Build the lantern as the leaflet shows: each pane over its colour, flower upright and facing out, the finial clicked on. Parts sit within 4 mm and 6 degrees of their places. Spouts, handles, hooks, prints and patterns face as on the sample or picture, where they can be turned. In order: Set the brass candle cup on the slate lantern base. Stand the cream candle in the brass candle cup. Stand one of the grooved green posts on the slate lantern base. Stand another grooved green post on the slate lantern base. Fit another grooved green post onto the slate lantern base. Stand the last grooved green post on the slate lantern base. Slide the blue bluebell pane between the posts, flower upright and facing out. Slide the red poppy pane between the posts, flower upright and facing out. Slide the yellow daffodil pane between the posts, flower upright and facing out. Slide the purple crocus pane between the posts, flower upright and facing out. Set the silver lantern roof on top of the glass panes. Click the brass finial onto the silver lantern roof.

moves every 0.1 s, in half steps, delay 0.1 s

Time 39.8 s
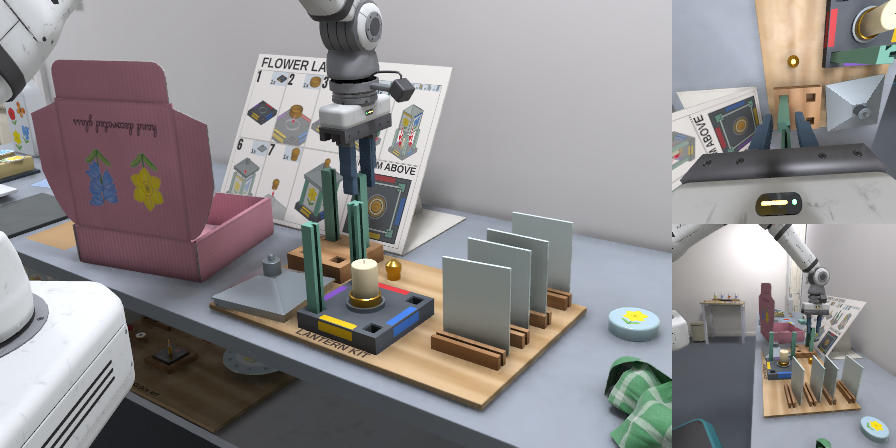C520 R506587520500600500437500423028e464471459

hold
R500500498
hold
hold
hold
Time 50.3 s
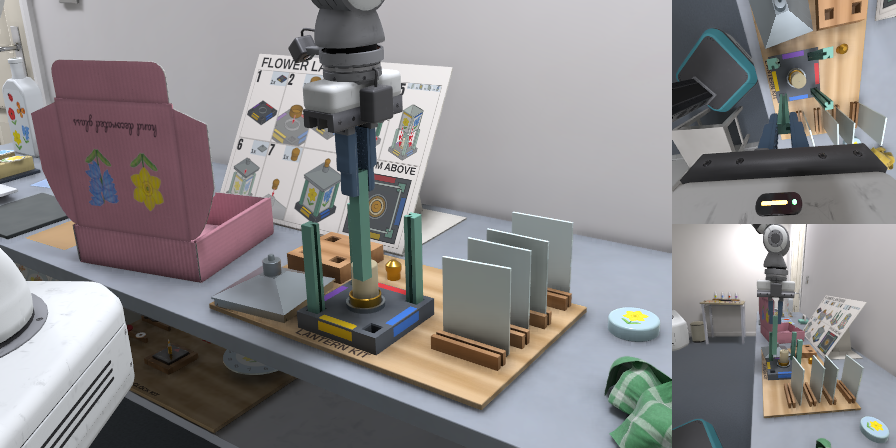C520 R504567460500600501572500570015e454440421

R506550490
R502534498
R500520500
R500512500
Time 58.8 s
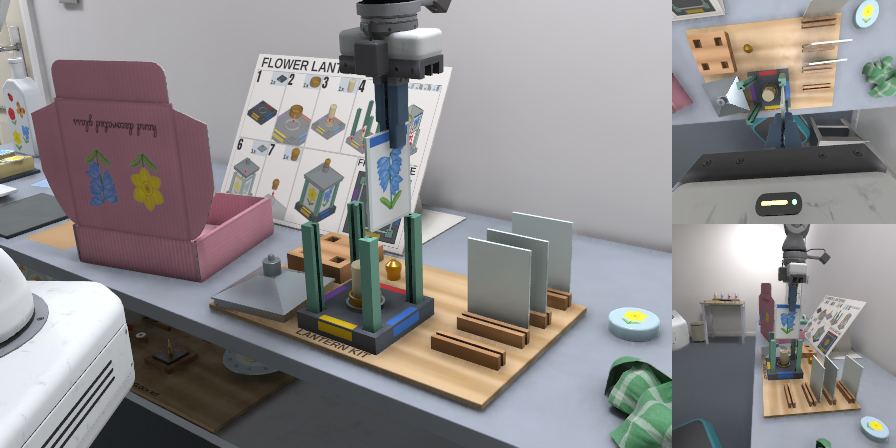C520 R515556467500600500576500435003e456441421

R502512502
R502512502
R500508500
hold
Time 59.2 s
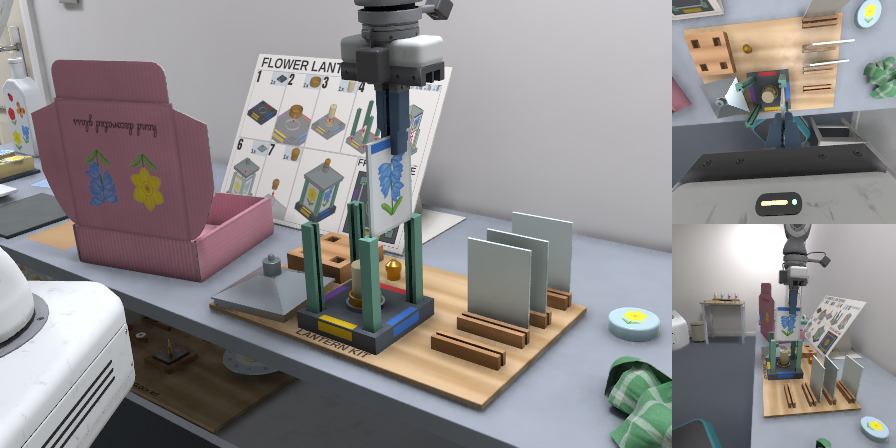C520 R516558467500600499576500435003e457442422

R500500500
hold
hold
R500514498
R500532498502500500500
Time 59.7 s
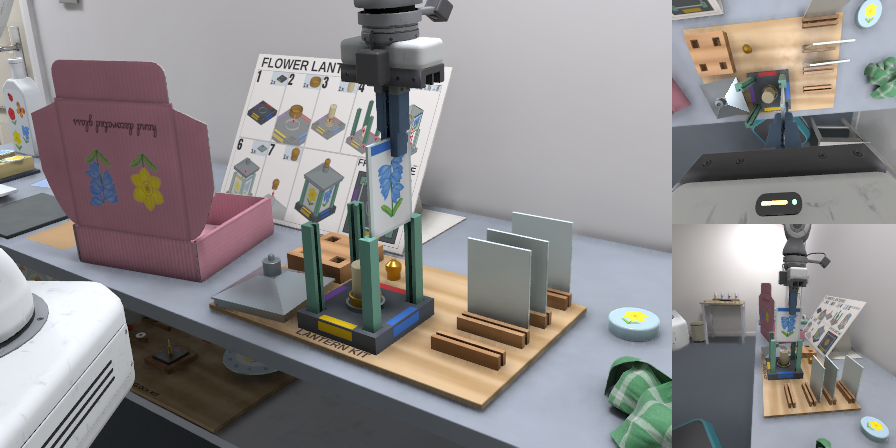C520 R516559467500600500576500435003e457442423

R500554500
R500570500
R500580500
R500578498
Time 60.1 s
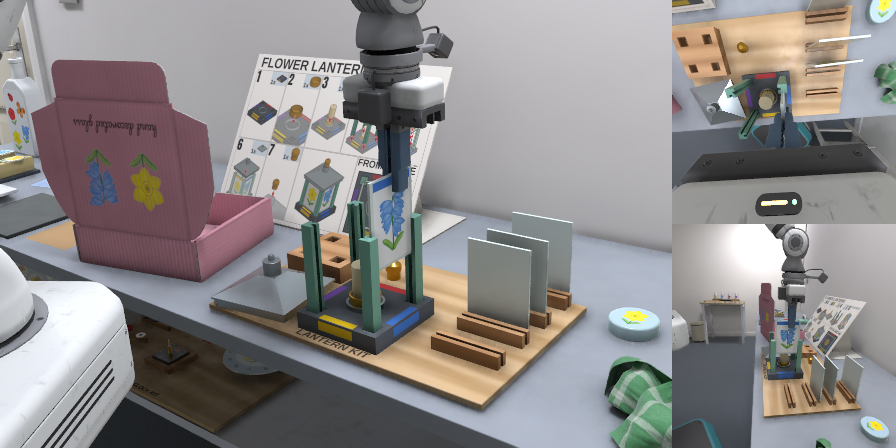C520 R516571467500600500576500435003e462446426

R500562498
R500546500
R500530500
R500520500
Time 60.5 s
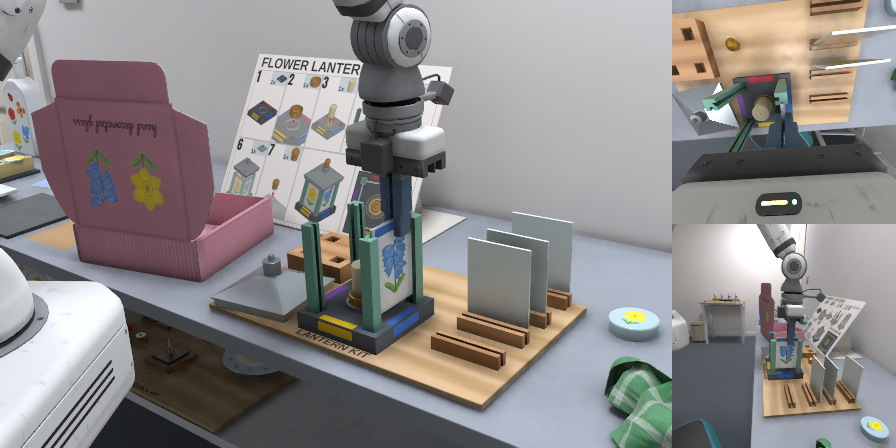C520 R515584467500600500576500435003e468452431

R500512500
R500508500
hold
hold
hold
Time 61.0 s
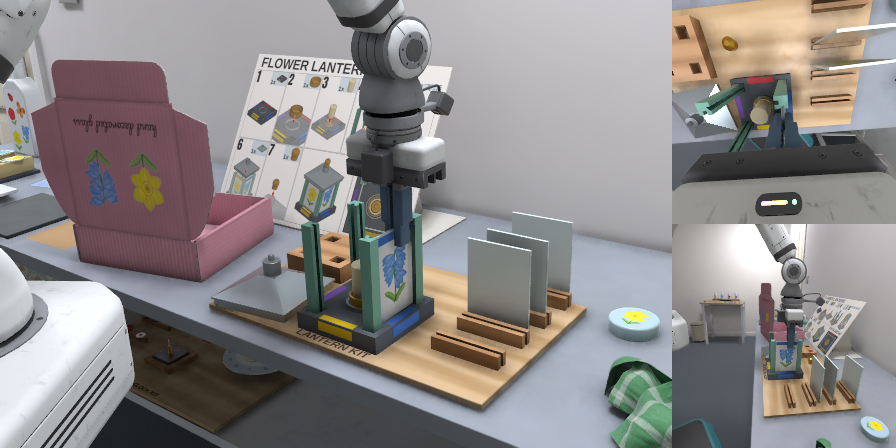C520 R515586467500600500576500435003e470454432

R500502500502500498511
hold
hold
R500502500
R500496500
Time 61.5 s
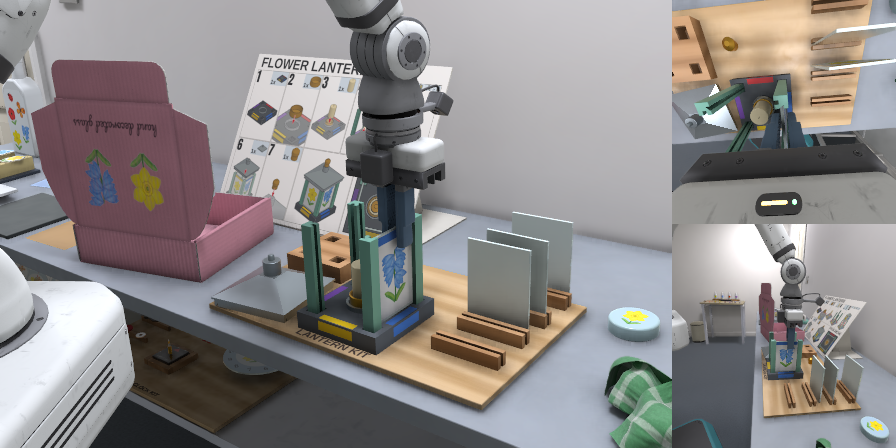C520 R516587467500600501576500435014e470454432

R500480500
R500462500500498500503
R504442500500494500500
R514432504500486500500
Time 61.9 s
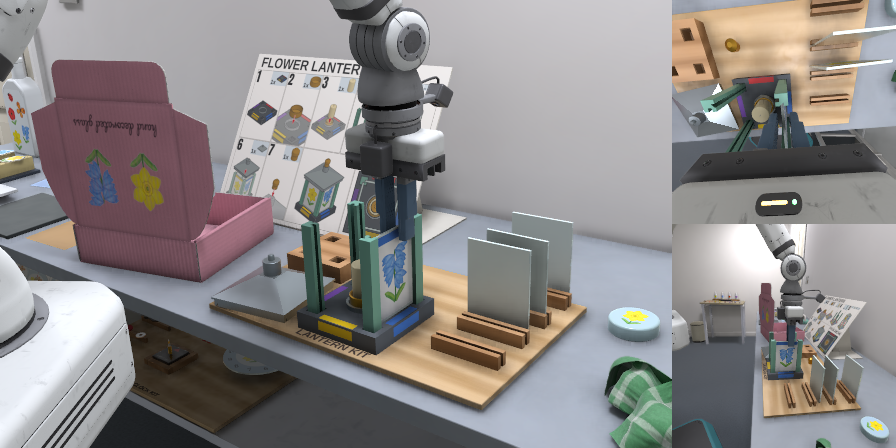C520 R516583467500600501576500435017e468451430

R536442513500464500500
R561460523498440500500
R579480530498422500500
R587492534498412500500
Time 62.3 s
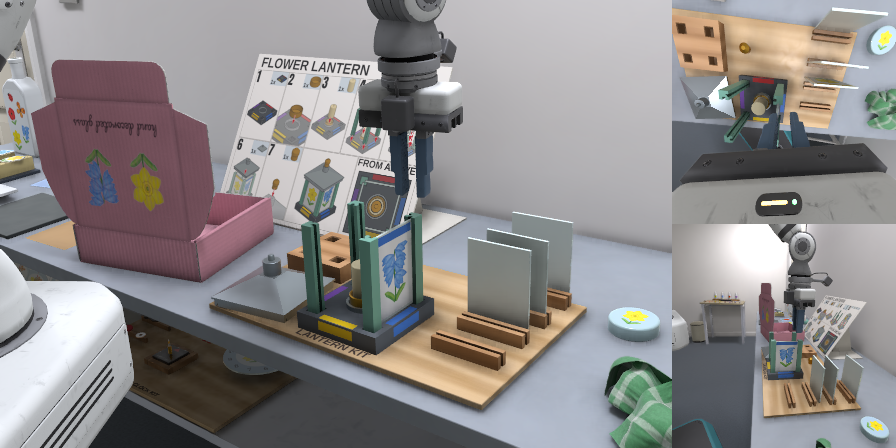C520 R523571469500600501590500457017e467449428

R589500536500408500500
R591506536500408500500
R591514534500410498500
R587522534500412498500
